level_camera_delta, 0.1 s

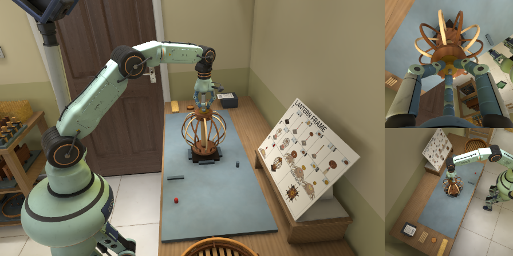R 33 549 1097, -2 100 0, -93 -2 -37, 23, tips 0 -16 146, 17 9 147, -20 11 146. Base. Camera 851, -2 52 86, 100 5 0

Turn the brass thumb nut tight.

R499499500500523500485t500514493i478490488m520489490 B500500500
